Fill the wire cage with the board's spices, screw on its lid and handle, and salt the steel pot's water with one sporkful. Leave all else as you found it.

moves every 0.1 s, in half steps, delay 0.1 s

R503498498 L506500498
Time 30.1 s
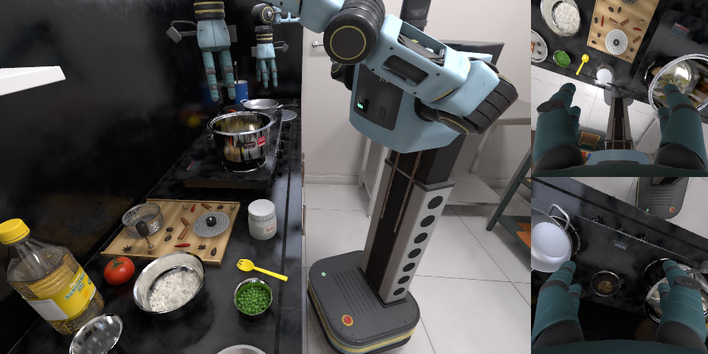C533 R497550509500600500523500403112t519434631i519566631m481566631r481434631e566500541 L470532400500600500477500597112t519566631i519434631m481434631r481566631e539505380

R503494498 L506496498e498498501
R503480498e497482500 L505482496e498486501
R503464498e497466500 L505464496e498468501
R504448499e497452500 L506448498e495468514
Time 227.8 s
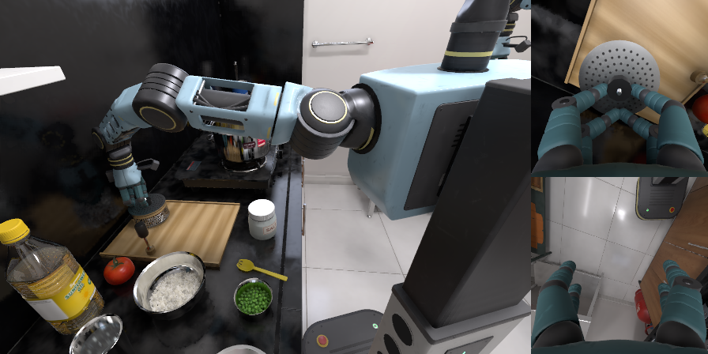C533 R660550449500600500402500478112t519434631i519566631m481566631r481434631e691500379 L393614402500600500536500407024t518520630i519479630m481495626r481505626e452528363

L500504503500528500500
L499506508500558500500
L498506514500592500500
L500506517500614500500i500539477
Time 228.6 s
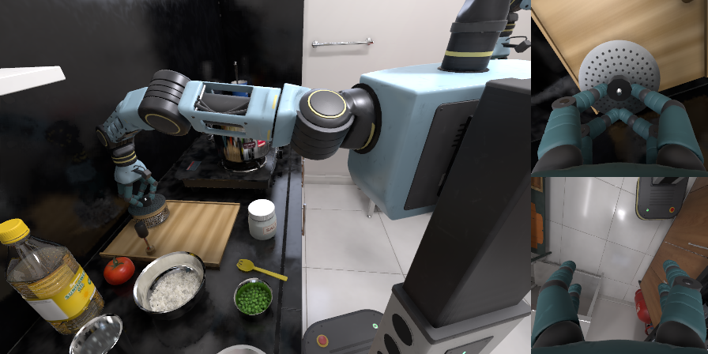C533 R660550449500600500402500478112t519434631i519566631m481566631r481434631e691500379 L394614406500600500441500420024t519520630i519479630m481495626r481505626e452531366

L516506508500632500500
L516506505500632500500
L518506501501632502500e494502472
L519506498501632502500e493504468
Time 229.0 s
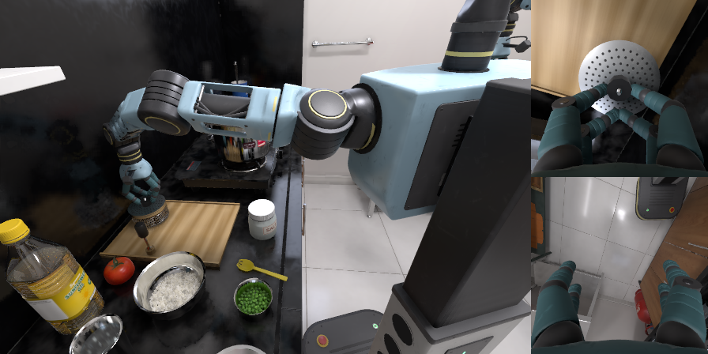C533 R660550449500600500402500478112t519434631i519566631m481566631r481434631e691500379 L397614408501600500401501490024t519520630i519479630m481495626r481505626e452531364

L520504493501632502500e491506464
L518506491500632500500e495506466
L516506488502632499500
L514506485502632499500
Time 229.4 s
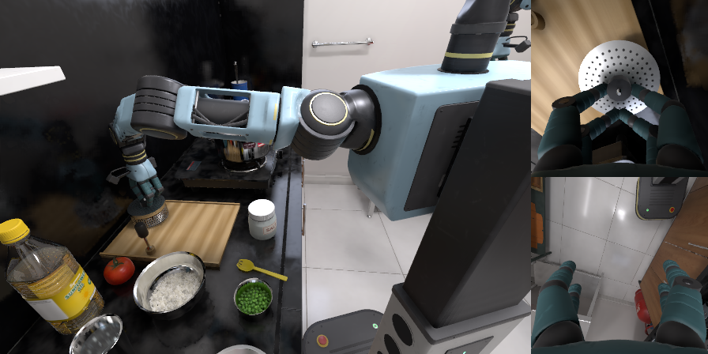C533 R660550449500600500402500478112t519434631i519566631m481566631r481434631e691501379 L400614407500600499425500566024t519520630i519479630m481495626r481505626e451531358

L510506480502632499500
L507506480502632499500
L503506478502632499500
L500506480502632499500
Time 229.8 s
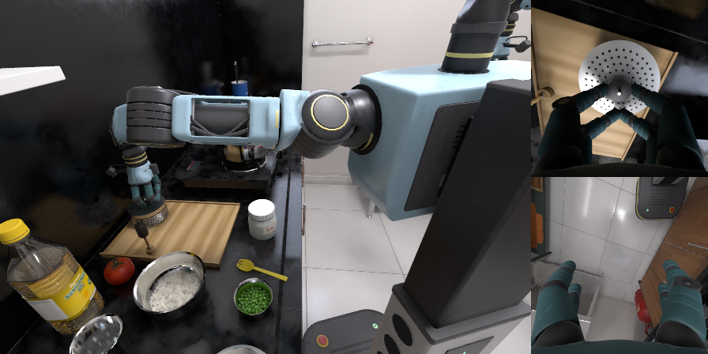C533 R660550449500600500402500478112t519434631i519566631m481566631r481434631e691501379 L402614404500600500498500600024t519520630i519479630m481495626r481505626e450533352

L494506479500632500500
L493506480500632500500
L490506483500632500500
L486506485500632497500
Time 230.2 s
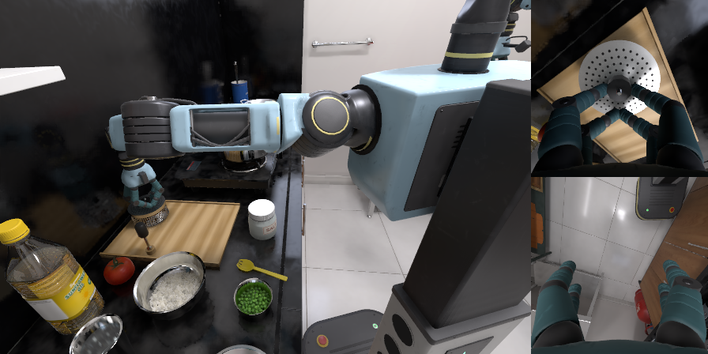C533 R660550449500600500402500478112t519434631i519566631m481566631r481434631e691501379 L401614401499600500573500569024t519520630i519479630m481495626r481505626e450536347

L484506489499632498500t500476490i500540476
L484506492499628498500
L486504495499614498500
L489504498499592498500
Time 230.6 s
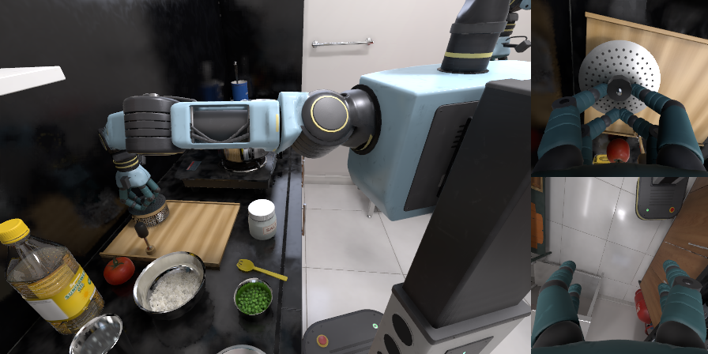C533 R660550449500600500402500478112t519434631i519566631m481566631r481434631e691501379 L397615399500600500600500495024t519520630i519479630m481495626r481505626e450536349

L493504498500556500500
L499504496500526500500
hold
hold
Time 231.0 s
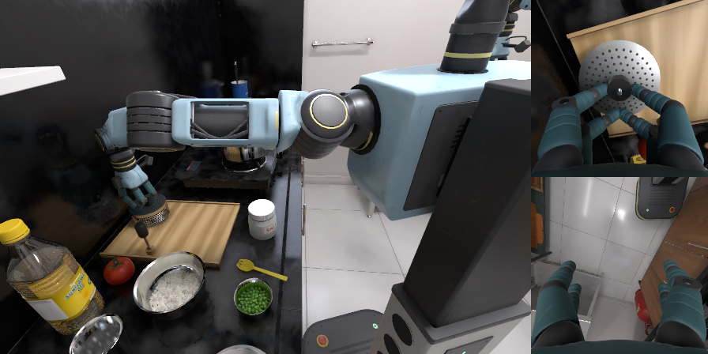C533 R660550449500600500402500478112t519434631i519566631m481566631r481434631e691501379 L396615400500600501593500463024t519520630i519479630m481495626r481505626e450535351

hold
L500498497500500500500
hold
hold
hold
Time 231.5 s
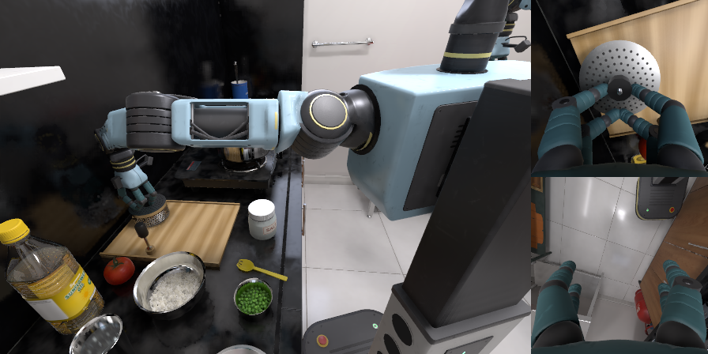C533 R660550449500600500402500478112t519434631i519566631m481566631r481434631e691501379 L396614399500600501593500462024t519520630i519480630m481495626r481505626e450535350

L502500499t500477491i500536480m500519488r500481488
Lt500489497i500518493m500509495r500491495
Lt500501500i500499500m500499500r500501500
Lt500503500i500497500m500496500r500504500
Lt500504500i500496500m500495500r500505500
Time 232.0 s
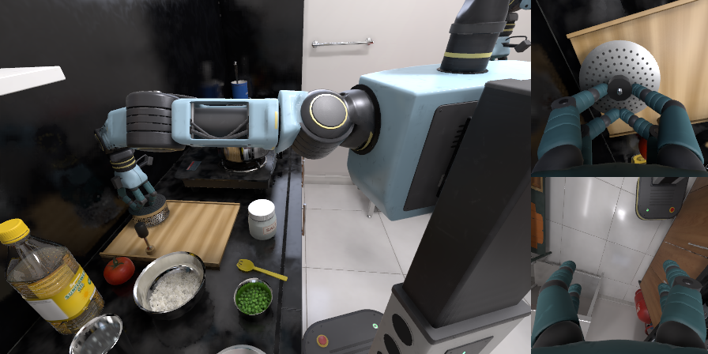C533 R660550449500600500402500478112t519434631i519566631m481566631r481434631e691501379 L396614399500600501593500462028t519522630i519478630m481493626r481507626e450535351

Lt500506500i500494500m500486502r500514502
Lt500507501i500493501m500484504r500516504
Lt500507501i500493501m500486504r500514504
Lt500506501m500491503r500510503
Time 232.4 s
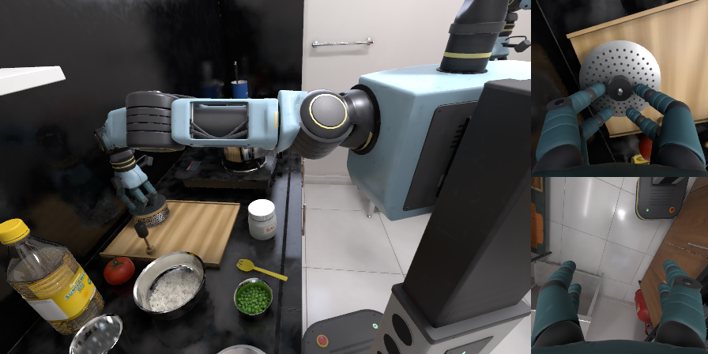C533 R660550449500600500402500478112t519434631i519566631m481566631r481434631e691501379 L396615400500600501593500462039t519527631i519473631m481480629r481519629e450535351

L503496498i500496501r500505502
L504492495t500501500i500501500m500498501r500502501
L506490495497484500500t500493499i500509498m500506499r500494499
L509490496499460498500t500487497i500519495m500515496r500484496
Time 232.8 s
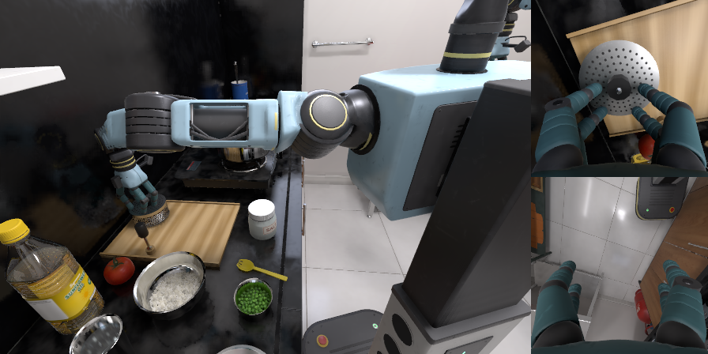C533 R660550449500600500402500478112t519434631i519566631m481566631r481434631e691501379 L396614399500600501593500463045t519531631i519470631m481475631r481526631e450535350

L513492498500430500500t500499500i500501500m500499500r500501500
L516494498500406500500t500502501m500493501r500506501
L518494501500394500500i500493502r500510502
L520496503500390500500
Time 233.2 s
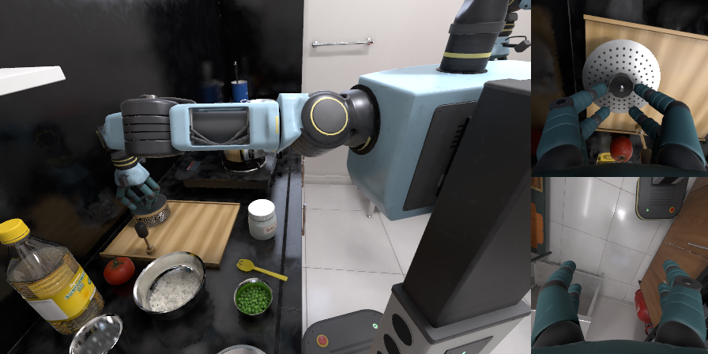C533 R660550449500600500402500478112t519434631i519566631m481566631r481434631e691501379 L398613399500600500600500508036t519527631i519475631m481477630r481523630e450536347

L519498506500388500500i500499500
L517496510500388500500
L514496512499388498500e499492506
L511496514500388500500
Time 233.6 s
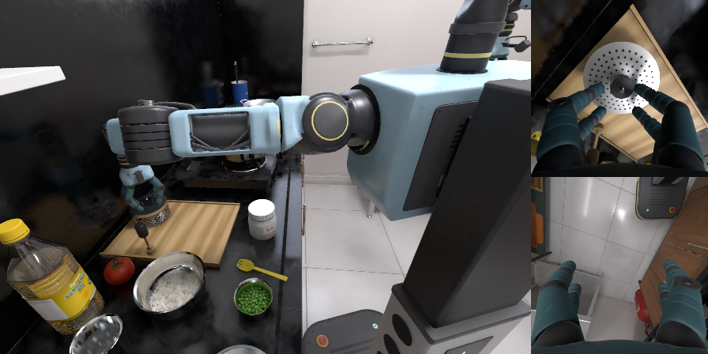C533 R660550449500600500402500478112t519434631i519566631m481566631r481434631e691501379 L401612401500600500570500571038t519527631i519473631m481473631r481527631e450538345

L507498512500398500500
L506498511500414500500
L503498508500444500500
L502498503500472500500
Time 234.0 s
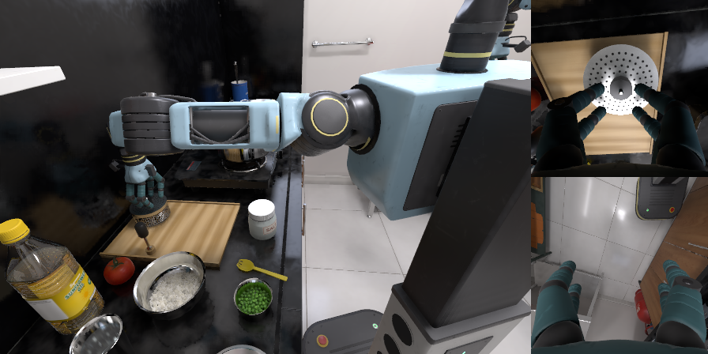C533 R660550449500600500402500478112t519434631i519566631m481566631r481434631e691501379 L402612403500600500517500599038t519527631i519473631m481473631r481527631e450535348

hold
hold
hold
L504504499t500498500i500502500m500501500r500498500
L507512500t500493498i500509498m500509498r500491498
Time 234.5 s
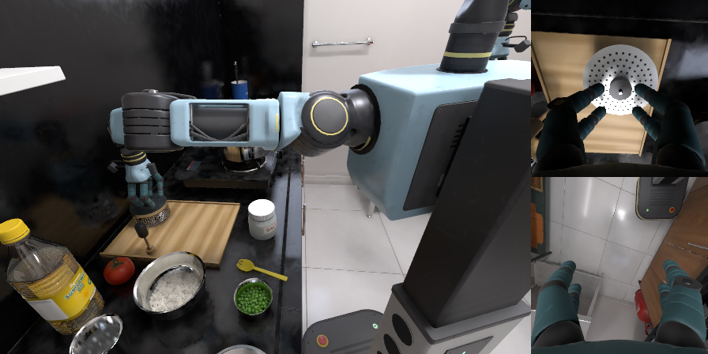C533 R660550449500600500402500478112t519434631i519566631m481566631r481434631e691501379 L402612404500600500509500600038t519527631i519473631m481473631r481527631e450534349

Lt500489500i500510500m500510500r500490500
Lt500489500i500511500m500511500r500489500
L502500499t500496499i500508498m500506499r500493498
Lt500487494i500524490m500518492r500481491
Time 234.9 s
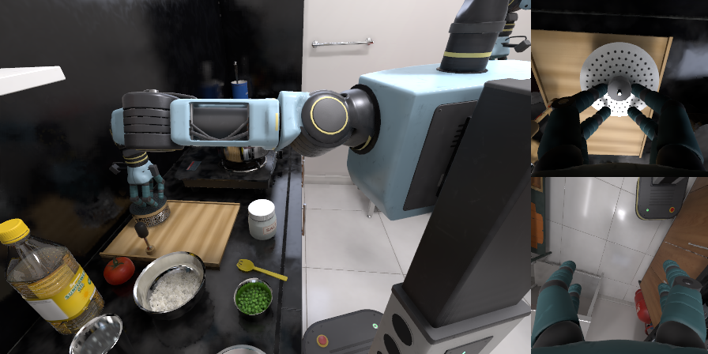C533 R660550449500600500402500478112t519434631i519566631m481566631r481434631e691501379 L403614404500600500510500600027t519521632i519477631m481481630r481518631e450534349

Lt500477488i500537479m500529482r500470482
L502502499t500476488i500538478m500527483r500473483
L502510499t500473487i500540477m500522486r500479486
L503518498500504500500t500473488r500479487
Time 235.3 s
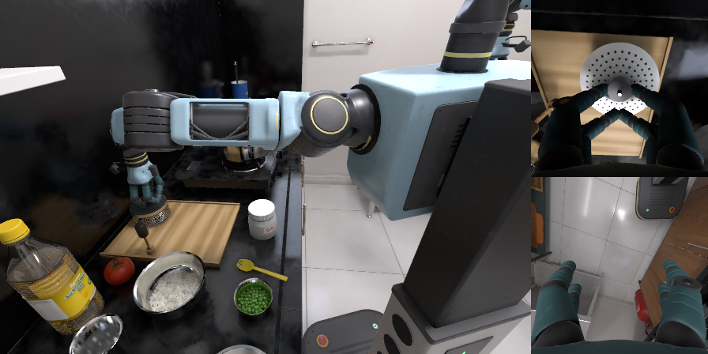C533 R660550449500600500402500478112t519434631i519566631m481566631r481434631e691501379 L402614404500600500509500600025t519520630i519479631m481494625r481504625e450534349

L501522494500524500500
L500524490499550498500
L496524485500578497500
L494524482499598496500
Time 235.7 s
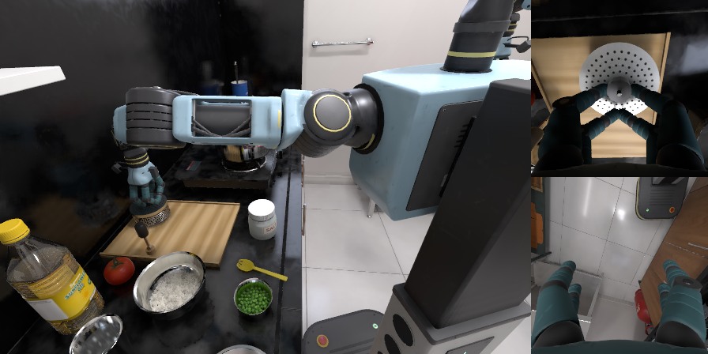C533 R661551449500600500402500478112t519434631i519566631m481566631r481434631e691501379 L403615404498600500523500597024t519520630i519479631m481494625r481504625e450534350

L491524482499610496500
L487522482498612497500
L486522485498614497500
L483522488498614497500
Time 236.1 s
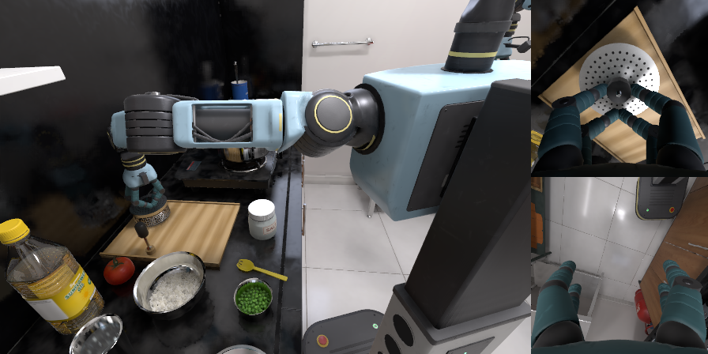C533 R661551449500600500402499478112t519434631i519566631m481566631r481434631e691501379 L401615401498600501577501564024t519520629i519479630m481494625r481504625e450536348

L481522492498614497500
L481522492496612498500
L484522495496600498500
L486522495496582498500
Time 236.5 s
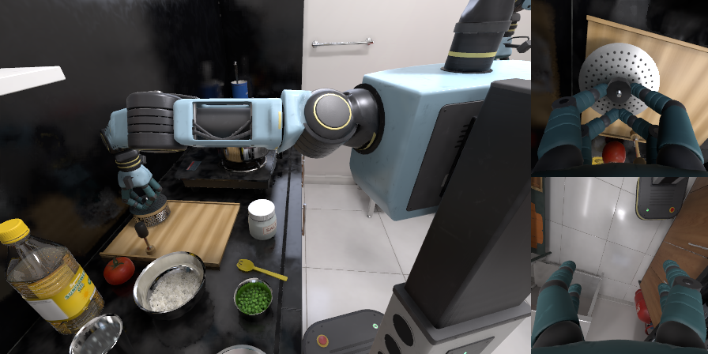C533 R661551449500600500402500478112t519434631i519566631m481566631r481434631e691501379 L398615401499600502600501499024t520519629i519479630m481494625r481504625e450535350

L492522496496552498500
hold
hold
hold
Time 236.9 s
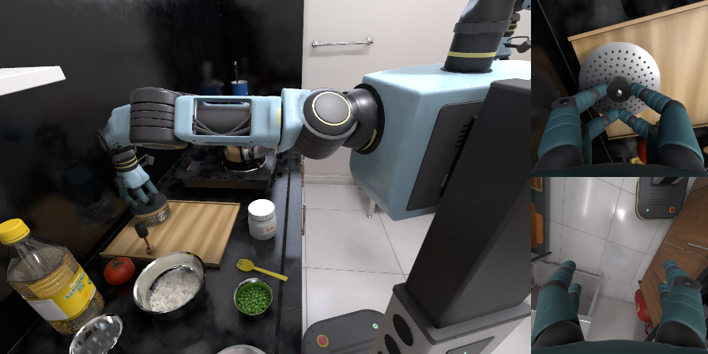C533 R661551449500600500402500478112t519434631i519566631m481566631r481434631e691501379 L396615401500600502593501464024t520520629i519479630m481494625r481504625e450535353

hold
hold
hold
hold
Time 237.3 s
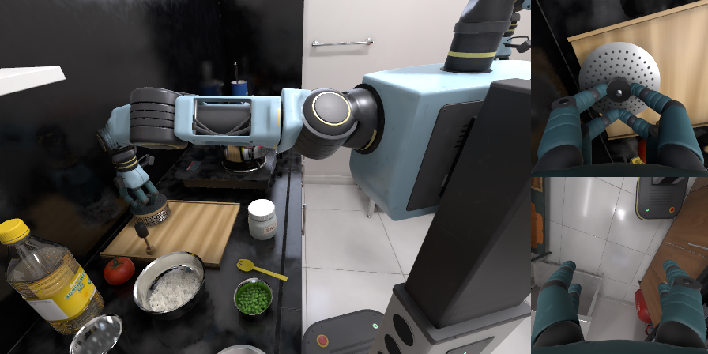C533 R661551449500600500402500478112t519434631i519566631m481566631r481434631e691501379 L396615401500600502593501464024t520520629i519479630m481494625r481504625e450535353

hold
hold
L496504501500500500500
hold
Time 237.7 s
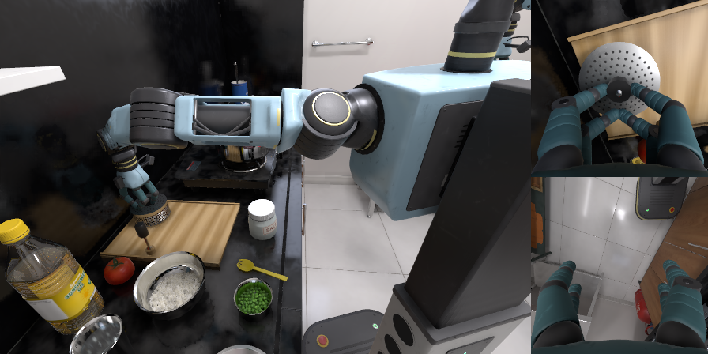C533 R661551449500600500402500478112t519434631i519566631m481566631r481434631e691501379 L396615401500600502593501464024t520520629i519479630m481494625r481504625e450535353

L496506501
hold
hold
L499500498500500500500
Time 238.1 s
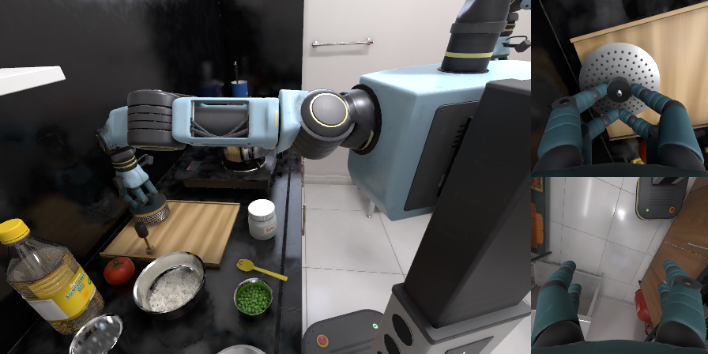C533 R660550449500600500402500478112t519434631i519566631m481566631r481434631e691501379 L396615401500600503593501464024t519520629i519479631m481494625r481504625e450535352

Lm500521486
Lm500520486r500481486
hold
Lr500482486
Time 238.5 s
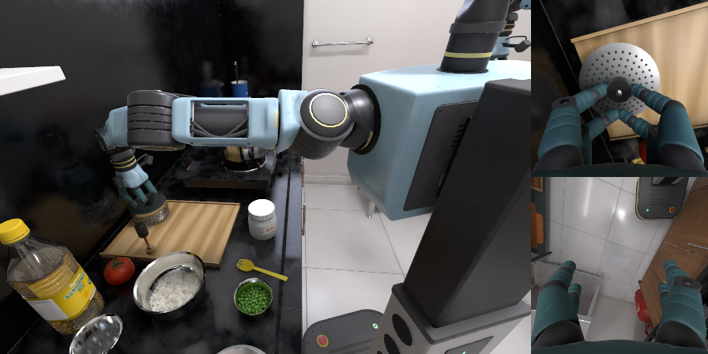C533 R660550449500600500402500478112t519434631i519566631m481566631r481434631e691501379 L396615401500600503593501464024t519520629i519479631m481494625r481504625e450535352

L502498499m500519486
Lr500483487
Lm500517487r500484487
hold
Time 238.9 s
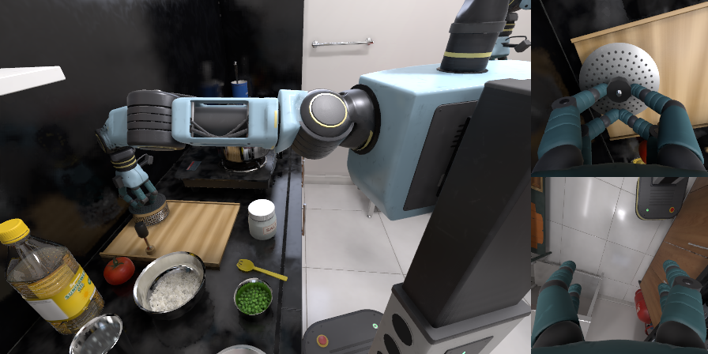C533 R660550449500600500402500478112t519434631i519566631m481566631r481434631e691501379 L396615401500600503593501464024t519520629i519479631m481494625r481504624e450535352

Lt500480492i500532484m500511491r500489491
Lt500493498i500512496m500500498r500500498
Lt500501500i500499500m500492501r500507501
Lt500503500i500497500m500491502r500510502
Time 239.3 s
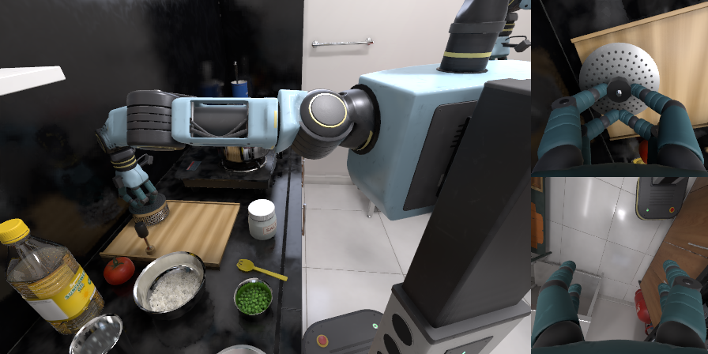C533 R660550449500600500402500478112t519434631i519566631m481566631r481434631e691501379 L396615401500600503593501464025t519520630i519478631m481493623r481505623e450535352

Lt500505500i500495500m500490502r500510502
Lm500494501r500506501
Lt500502500i500498500m500495502r500505502
Lt500501501m500492504r500509504
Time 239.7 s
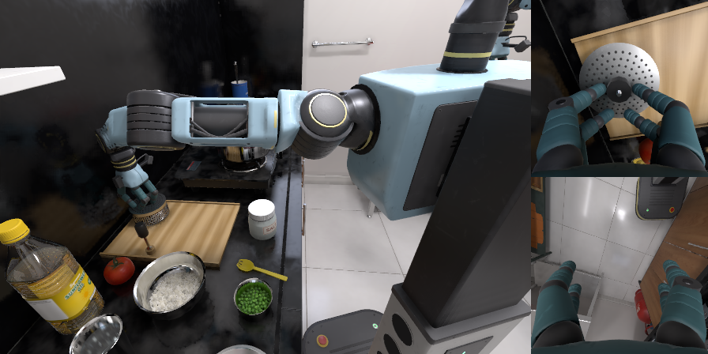C533 R660550449500600500402500478112t519434631i519566631m481566631r481434631e691501379 L396615401500600503593501464035t519525630i519474631m481484625r481515625e450535352

Lm500490505r500511505
L505492496494502499500t499501501m500491504r500510504
L508482494r500506503
L506462495
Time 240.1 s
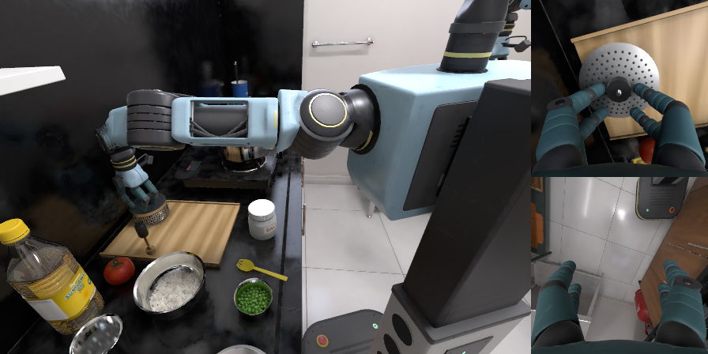C533 R660550449500600500402500478112t519434631i519566631m481566631r481434631e691501379 L396614401500600502593501464036t519526631i519473631m481475630r481524629e450534352

L505444494500494500500t500504500i500497500m500496501r500505501
L510426483500468500500
L518422474499438498500i500497500
L526440465499408498500e509604448
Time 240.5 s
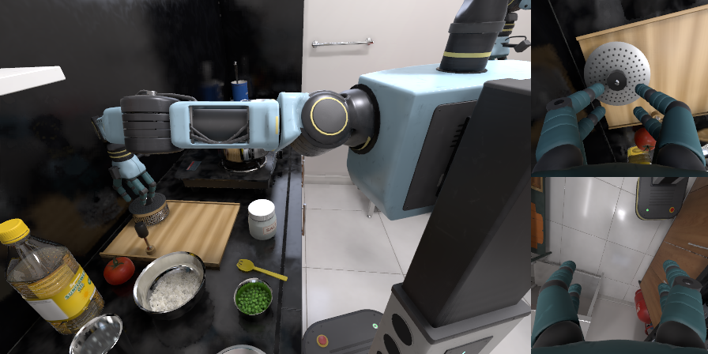C533 R660550449500600500402500478112t519434631i519566631m481566631r481434631e691501379 L396605400500600501595500469041t518529631i519472631m481471631r481529631e450536346

L529466458497390500500r500500501e518602457
L527486450497380500500r500499500
L529494448497378500500r500499500
L529498448497376500500e524552462
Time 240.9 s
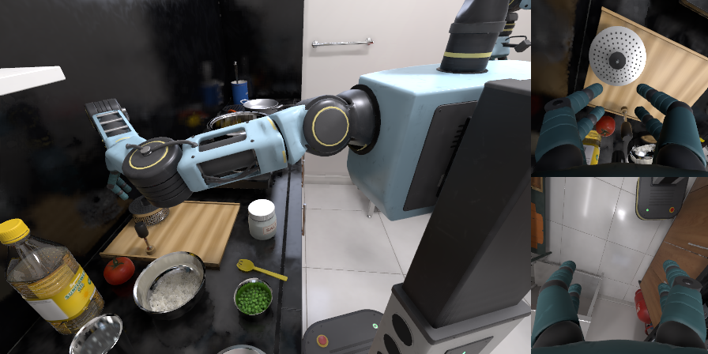C533 R660550449500600500402500478112t519434631i519566631m481566631r481434631e691501379 L401597393500600501595499531044t519530631i519470631m481470631r481530631e453554338

L529500448497376500500e521530457
L529500448497378500500e519512451
L530500450499378498500e519502448
L530498450499378498500e521498447
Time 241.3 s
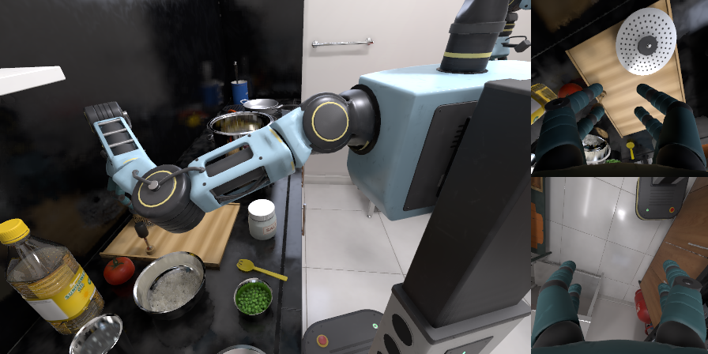C533 R660550449500600500402500478112t519434631i519566631m481566631r481434631e691501379 L406597385500600500545500589044t519530631i519470631m481470631r481530631e457561330

L529498451500378500500e523506453
L528500454499382498500e523510458
L528502457499388498500e524514465
L521510464499410498500e521514472
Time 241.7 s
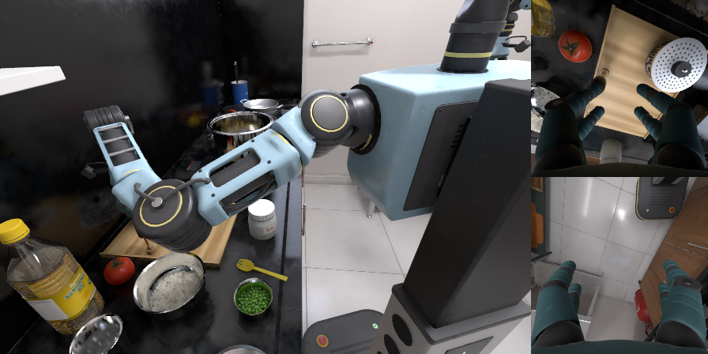C533 R660550449500600500402500478112t519434631i519566631m481566631r481434631e691501379 L411597376500600501470499596044t519530631i519470631m481470631r481530631e461562321

L515518474499436498500
L509518486499466498500
L504510495500486500500
L502502499
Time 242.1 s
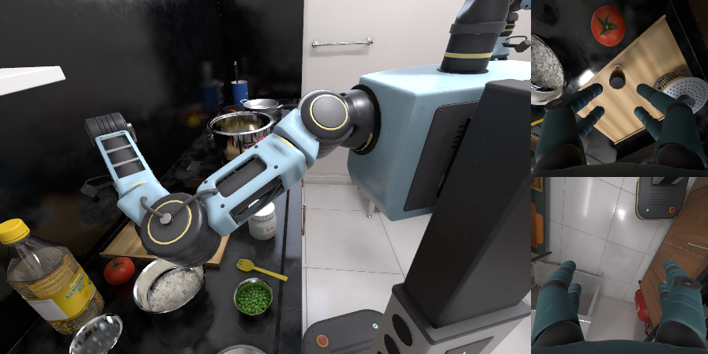C533 R660550449500600500402500478112t519434631i519566631m481566631r481434631e691501379 L414600371500600500431500573044t519530631i519470631m481470631r481530631e465565317

hold
hold
L502512499t500498499i500504499m500505499r500496499
L502528499t500489498i500517496m500517496r500483496
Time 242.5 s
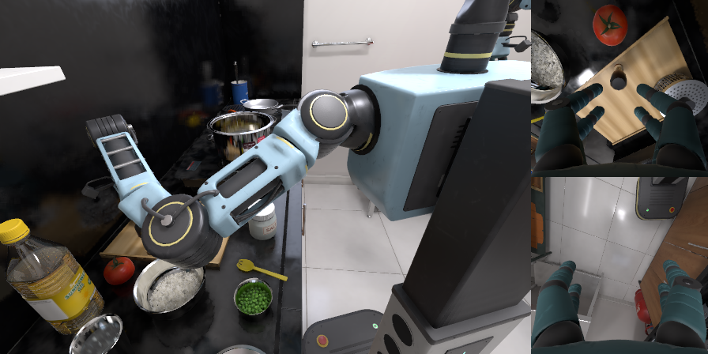C533 R660550449500600500402500478112t519434631i519566631m481566631r481434631e691501379 L414600371500600500430500572044t519530631i519470631m481470631r481530631e465565317

L503536498t500496500i500506499m500506499r500494499
L503536498t500488497i500518495m500518494r500482495
L503532498t500503501i500494502m500494502r500506502
L502528499
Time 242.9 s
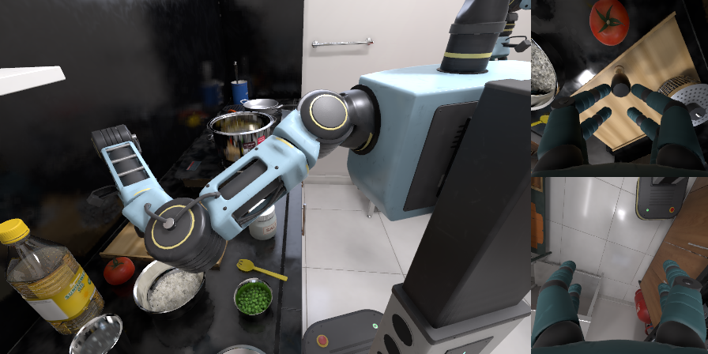C533 R660550449500600500402500478112t519434631i519566631m481566631r481434631e691501379 L415607371500600500430500572023t519521629i519482628m481484628r481516628e466566316

L502520499t500506502i500489503m500489503r500511503
Lt500503501i500494501
Li500498500
Lt500494500i500506500m500506500r500494500
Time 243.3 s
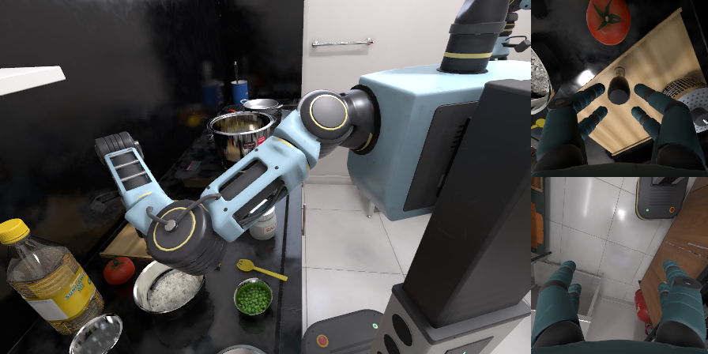C533 R660550449500600500402500478112t519434631i519566631m481566631r481434631e691501379 L415610371500600500430500572038t519527631i519473631m481474631r481526631e466567316

Lt500488500i500512500m500511500r500489500
Li500512500r500489500
Lt500494498i500510497m500510497r500490497
Lt500486493i500524489m500522490r500478490
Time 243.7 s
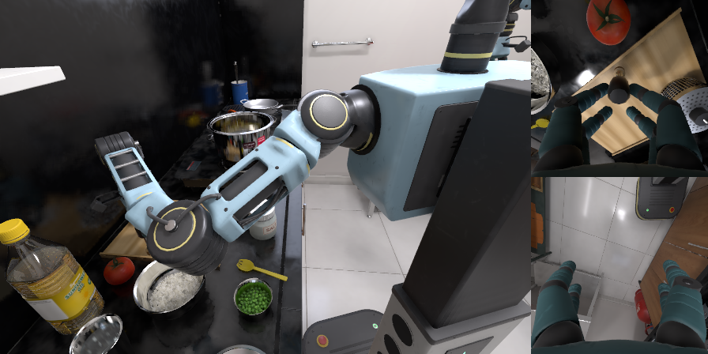C533 R660550449500600500402500478112t519434631i519566631m481566631r481434631e691501379 L415610371500600500430500572023t519519632i519480632m481483631r481517631e467567316

Lt500477488i500536479m500532481r500468481
Lt500476488i500536479m500527482r500472482
L500488500t500476488i500536478m500522485r500478485
L500478500
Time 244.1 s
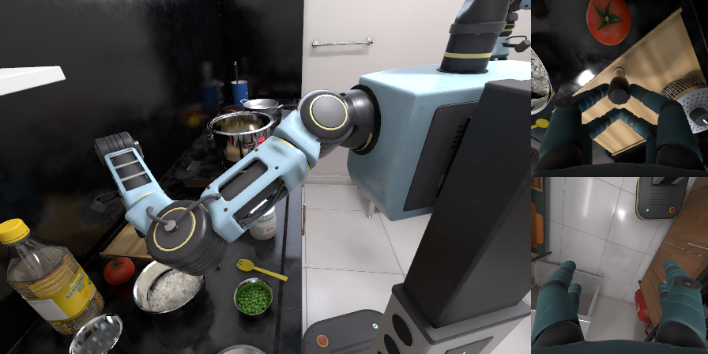C533 R660550449500600500402500478112t519434631i519566631m481566631r481434631e691501379 L415610371500600500430500572020t519518630i519482631m481495626r481505626e467567316

L500470500
L502470499
L502480499
hold
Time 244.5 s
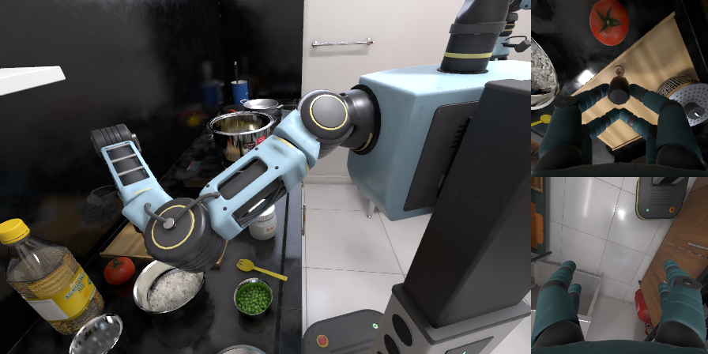C533 R660550449500600500402500478112t519434631i519566631m481566631r481434631e691501379 L415605371500600500430500572020t519517630i519482631m481495626r481505626e466566316

hold
hold
L502474499
L498446501500494500500
L492424513500468500500
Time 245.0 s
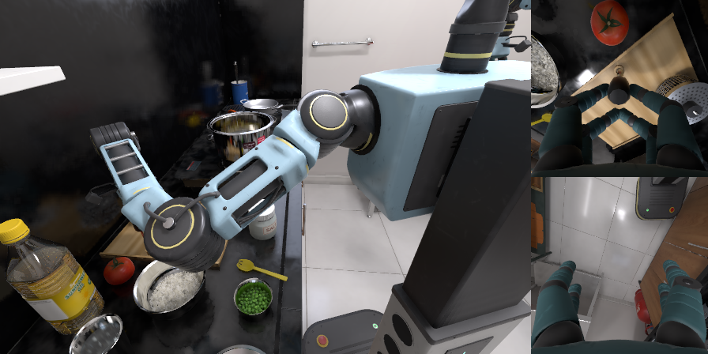C533 R660550449500600500402500478112t519434631i519566631m481566631r481434631e691501379 L415603371500600500430500572020t519517630i519482631m481495626r481505626e465566316

L483420528500436500500e467460530
L474440539500408500500e464452535
L470464547500392500500
L469484548500384500500
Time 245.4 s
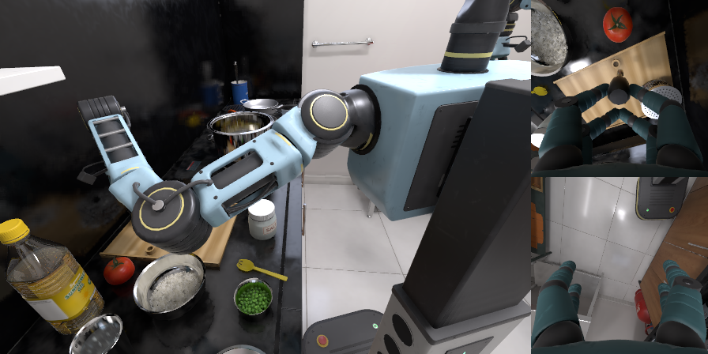C533 R660550449500600500402500478112t519434631i519566631m481566631r481434631e691501379 L412590375500600501410500544020t519517630i519482631m481495626r481505626e460560321

L467494550498380501500
L467498550498380501500
L469498548500380500500
L469498548501380502500
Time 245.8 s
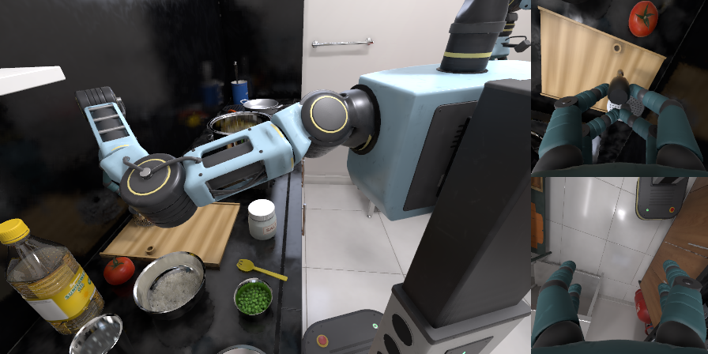C533 R660550449500600500402500478112t519434631i519566631m481566631r481434631e691501379 L405589384500600499404500472020t519517630i519482631m481495626r481505626e455553330

L469498548501380502500
L470498550501380502500
L469498548501380502500
L469498548501382502500t500477489i500537477r500478485
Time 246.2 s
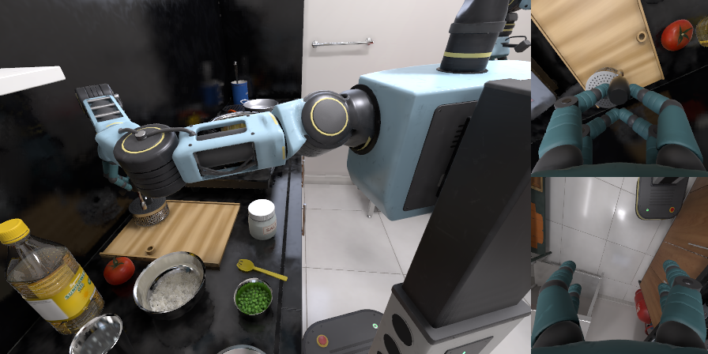C533 R660550449500600500402500478112t519434631i519566631m481566631r481434631e691501379 L399589394501600499450500413020t519517630i519482631m481495626r481505626e451544339

L469498546501388502500
L475500536501408502500
L483504528501432502500
L491504514501462502500
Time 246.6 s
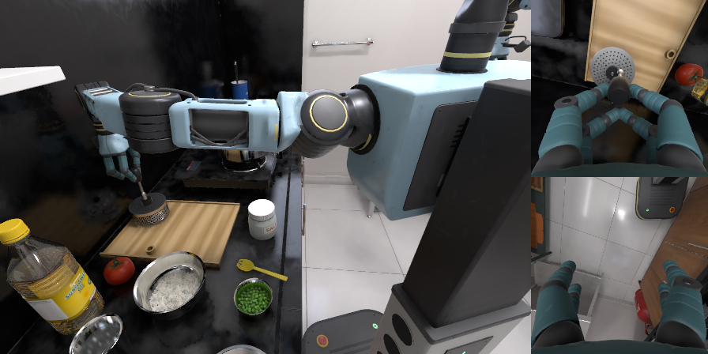C533 R660550449500600500402500478112t519434631i519566631m481566631r481434631e691501379 L393589402501600499518499402020t519518630i519482631m481495626r481505626e450532351

L496502505
hold
hold
hold
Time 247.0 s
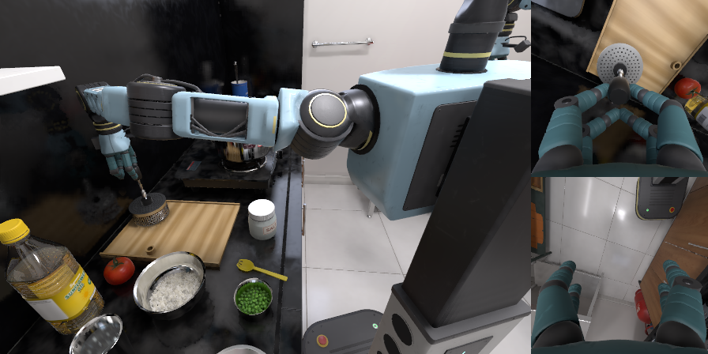C533 R660550449500600500402500478112t519434631i519566631m481566631r481434631e691501379 L392590404500600500535500406020t519518630i519482631m481495626r481505626e450530355

L503502498501500502500
L503506498
L503510498501500502500
L502510499
